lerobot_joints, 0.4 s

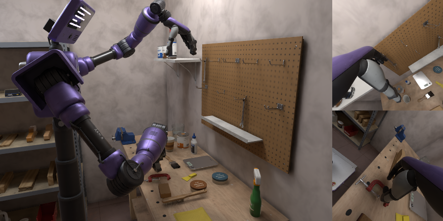R joints 32 30 -56 110 55 -69 -35, 553 -73 60, 12 -7 -99, -1 100 -8, 18, tips 29 51 196, 30 114 198, 11 76 130, -17 70 115, -37 68 104. L joints 108 20 -64 81 68 -105 54, 820 129 807, 0 0 -100, -100 0 0, 168, tips 26 18 216, 37 -182 218, 7 -183 219, -22 -184 213, -49 -181 180. Torso joints 733. Camera 177 -1476 811, 30 92 -24, 95 -32 -3
{"right_j1.pos": 31.5, "right_j2.pos": 30.5, "right_j3.pos": -56.3, "right_j4.pos": 109.6, "right_j5.pos": 54.8, "right_j6.pos": -69.0, "right_j7.pos": -35.1, "right_grip.pos": 11, "right_thumb_x.pos": 28.9, "right_thumb_y.pos": 50.8, "right_thumb_z.pos": 195.6, "right_index_x.pos": 29.7, "right_index_y.pos": 114.5, "right_index_z.pos": 198.0, "right_middle_x.pos": 11.3, "right_middle_y.pos": 76.1, "right_middle_z.pos": 129.7, "right_ring_x.pos": -17.4, "right_ring_y.pos": 70.0, "right_ring_z.pos": 115.5, "right_little_x.pos": -37.2, "right_little_y.pos": 68.1, "right_little_z.pos": 104.2, "left_j1.pos": 108.1, "left_j2.pos": 20.2, "left_j3.pos": -64.0, "left_j4.pos": 81.0, "left_j5.pos": 67.9, "left_j6.pos": -104.8, "left_j7.pos": 53.5, "left_grip.pos": 100, "left_thumb_x.pos": 26.3, "left_thumb_y.pos": 18.5, "left_thumb_z.pos": 216.2, "left_index_x.pos": 36.9, "left_index_y.pos": -182.4, "left_index_z.pos": 218.3, "left_middle_x.pos": 7.0, "left_middle_y.pos": -183.0, "left_middle_z.pos": 219.2, "left_ring_x.pos": -21.9, "left_ring_y.pos": -184.0, "left_ring_z.pos": 212.7, "left_little_x.pos": -49.1, "left_little_y.pos": -180.7, "left_little_z.pos": 180.0, "t1.pos": 732.8}

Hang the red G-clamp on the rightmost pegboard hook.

{"right_j1.pos": 30.0, "right_j2.pos": 30.6, "right_j3.pos": -56.6, "right_j4.pos": 108.2, "right_j5.pos": 54.1, "right_j6.pos": -66.3, "right_j7.pos": -36.7, "right_grip.pos": 11, "right_thumb_x.pos": 28.8, "right_thumb_y.pos": 51.0, "right_thumb_z.pos": 195.6, "right_index_x.pos": 29.8, "right_index_y.pos": 114.6, "right_index_z.pos": 198.0, "right_middle_x.pos": 11.3, "right_middle_y.pos": 76.0, "right_middle_z.pos": 129.1, "right_ring_x.pos": -17.6, "right_ring_y.pos": 70.5, "right_ring_z.pos": 115.1, "right_little_x.pos": -37.2, "right_little_y.pos": 68.8, "right_little_z.pos": 103.6, "left_j1.pos": 108.1, "left_j2.pos": 20.2, "left_j3.pos": -64.0, "left_j4.pos": 81.0, "left_j5.pos": 67.9, "left_j6.pos": -104.8, "left_j7.pos": 53.6, "left_grip.pos": 100, "left_thumb_x.pos": 26.3, "left_thumb_y.pos": 18.5, "left_thumb_z.pos": 216.2, "left_index_x.pos": 36.9, "left_index_y.pos": -182.4, "left_index_z.pos": 218.3, "left_middle_x.pos": 7.0, "left_middle_y.pos": -183.0, "left_middle_z.pos": 219.2, "left_ring_x.pos": -21.9, "left_ring_y.pos": -184.0, "left_ring_z.pos": 212.7, "left_little_x.pos": -49.1, "left_little_y.pos": -180.7, "left_little_z.pos": 180.0, "t1.pos": 732.9}
